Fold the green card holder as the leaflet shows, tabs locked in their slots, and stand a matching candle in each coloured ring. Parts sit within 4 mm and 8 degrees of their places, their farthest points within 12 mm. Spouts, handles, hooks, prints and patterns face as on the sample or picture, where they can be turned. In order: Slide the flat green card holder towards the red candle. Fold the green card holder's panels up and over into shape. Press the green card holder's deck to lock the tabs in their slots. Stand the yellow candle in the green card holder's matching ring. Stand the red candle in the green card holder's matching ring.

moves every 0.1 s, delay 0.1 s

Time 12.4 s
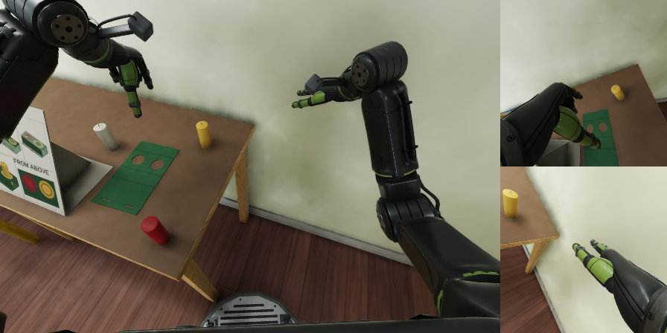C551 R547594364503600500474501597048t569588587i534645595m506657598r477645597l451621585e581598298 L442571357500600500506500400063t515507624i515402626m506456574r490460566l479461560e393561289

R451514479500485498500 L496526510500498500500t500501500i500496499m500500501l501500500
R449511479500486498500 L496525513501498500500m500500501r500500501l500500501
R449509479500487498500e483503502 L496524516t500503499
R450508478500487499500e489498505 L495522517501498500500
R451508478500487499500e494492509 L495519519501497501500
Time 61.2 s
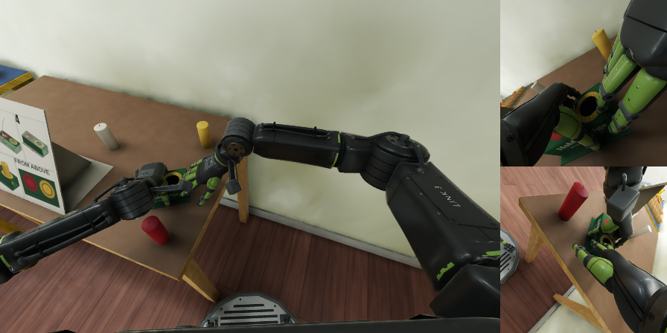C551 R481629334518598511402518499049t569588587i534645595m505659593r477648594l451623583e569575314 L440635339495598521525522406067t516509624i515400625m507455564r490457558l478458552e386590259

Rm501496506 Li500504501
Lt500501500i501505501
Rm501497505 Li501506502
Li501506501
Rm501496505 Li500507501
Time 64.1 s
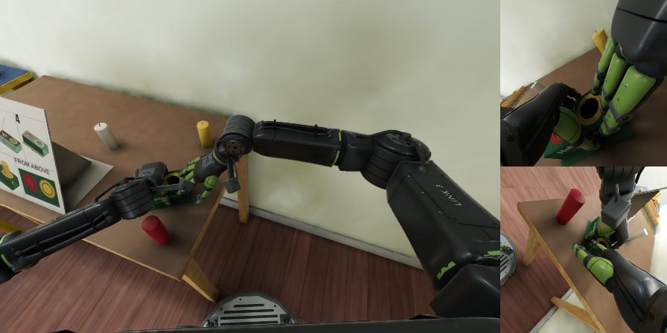C551 R480626333516598511401516499043t569588587i534645595m504646610r477648594l451623583e570574314 L440635339495598521525522406060t516508623i516410627m507455564r490457558l478458552e386590260

R502492499m501509491
R501496499m501512487
Rm501510489
Rm501504494
hold
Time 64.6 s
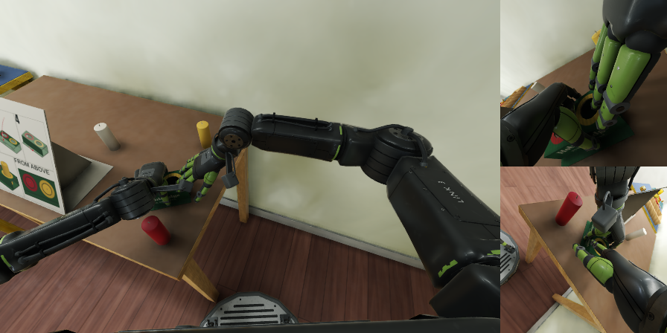C551 R480623333518598511402518499048t569588587i534645595m505655600r477648593l451623583e569572315 L440635339495598521525522406060t516508623i516410627m507455564r490457558l478458552e386590260

hold
hold
Rm500503496
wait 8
Lt499498501
Lt499498500
hold
hold
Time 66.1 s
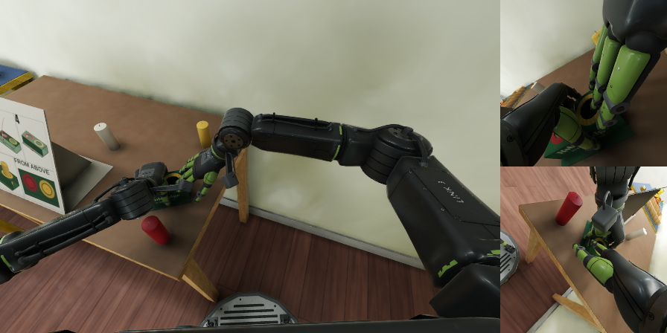C551 R480623333518598511402518499048t569588587i534645595m506655600r477648593l451623583e569572315 L440635339495598521525522406061t516508623i516410627m507455564r490457558l478458552e386590260

hold
hold
hold
hold
hold
Li500505501
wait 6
L501497498t500496501i500507501
L501494497t500499500i500506501
hold
Li500505500
Lt500498500i500504500
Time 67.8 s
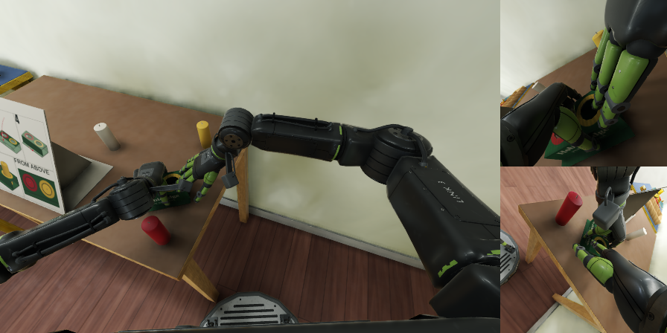C551 R480623333518598511402518499048t569588587i534645595m506655600r477648593l451623583e569572315 L440634338495598521525522406062t516509623i515410628m507455564r490457558l478458552e386589259

hold
hold
Lt500497501
hold
Lt501497501
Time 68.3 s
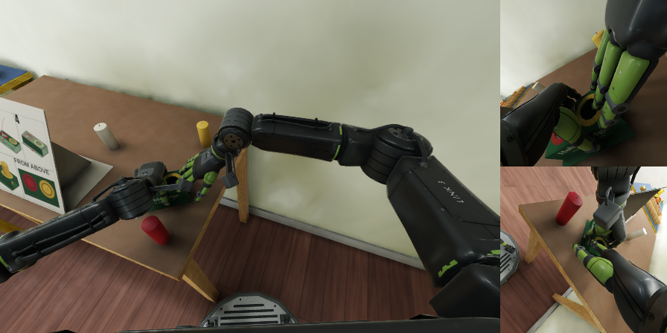C551 R480623333518598511402518499048t569588587i534645595m506655600r477648593l451623583e569572315 L440633339495598521525522406061t516509623i515411627m507455564r490457558l478458552e386589259

Lt501498500i501503501
hold
hold
Li500504500
hold
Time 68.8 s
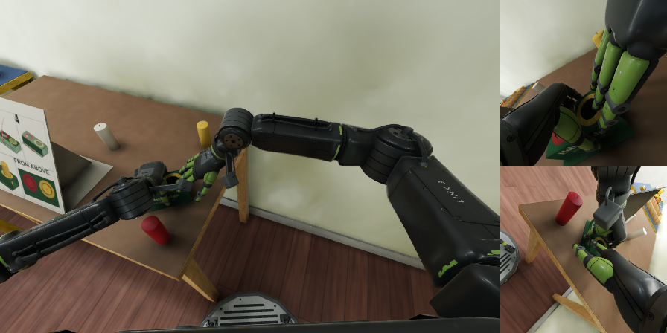C551 R480623333518598511402518499048t569588587i534645595m506655600r477648593l451623583e569572315 L440633339495598521525522406062t517509623i516409628m507455564r490457558l478458552e386589259

Lt501497501i500503500
hold
Lt501498500
Lt500499500
hold
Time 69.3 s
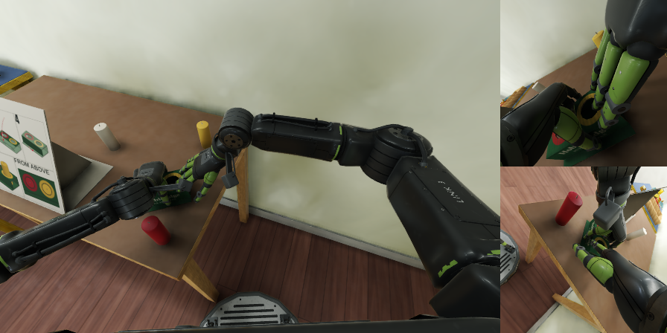C551 R480623333518598511402518499048t569588587i534645595m506655600r477648593l451623583e569572315 L440633339495598521525522406061t518508623i516410627m507455564r490457558l478458552e386589259

Li500503500
Lt500498500
Li499503500
hold
Lt500499500i499504501
Li500504501
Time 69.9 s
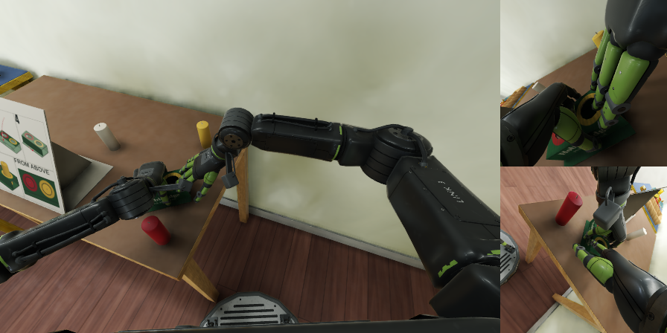C551 R480623333518598511402518499048t569588587i534645595m506655600r477648593l451623583e569572315 L440633339495598521525522406061t518508623i515411627m507455564r490457558l478458552e386589259

Lt501499500
hold
hold
Lt501498500
Li501503500
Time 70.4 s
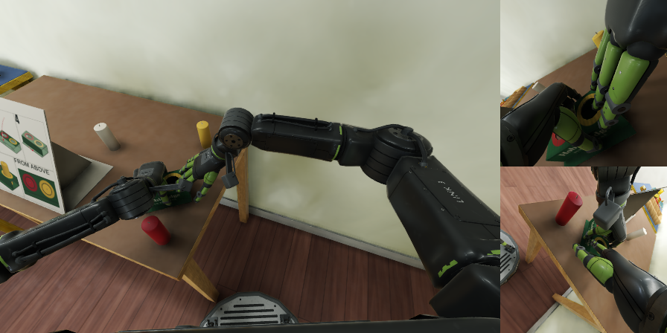C551 R480623333518598511402518499048t569588587i534645595m506655600r477648593l451623583e569572315 L440633339495598521525522406061t519509622i515411627m507455564r490457558l478458552e386589259

hold
Lt501498501
hold
Lt499498501
Lt497498500
hold
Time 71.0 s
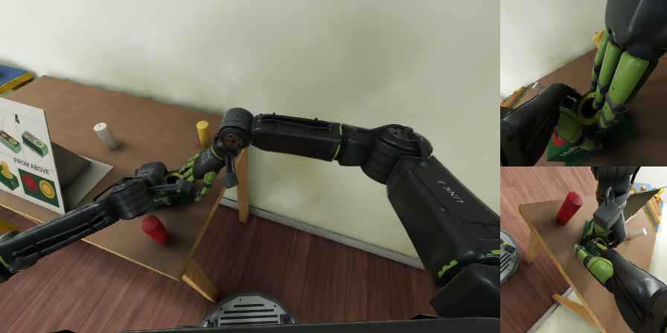C551 R480623333518598511402518499048t569588587i534645595m506655600r477648593l451623583e569572315 L440633339495598521525522406061t521509623i516411627m507455564r490457558l478458552e386589259

Li500503501
Lt499498501i500504501
hold
Lt500497501
Lt500497500i500503500
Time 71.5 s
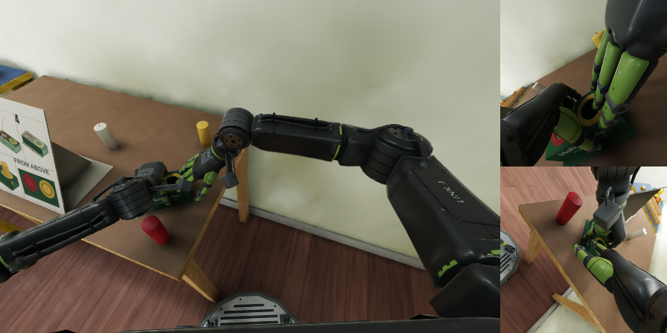C551 R480623333518598511402518499048t569588587i534645595m506655600r477648593l451623583e569572315 L440633339495598521525522406062t518510623i516411628m507455564r490457558l478458552e386589259

hold
Li500503500
hold
Lt500497501
hold
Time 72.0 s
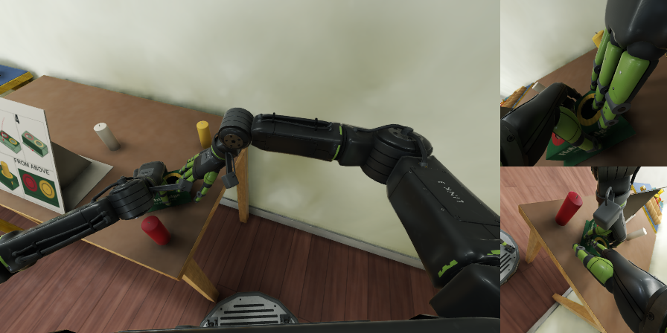C551 R480623333518598511402518499048t569588587i534645595m506655600r477648593l451623583e569572315 L440633339495598521525522406061t519509623i516411627m507455564r490457558l478458552e386589259

hold
Lt500499500
hold
Lt499499500
Li500504501
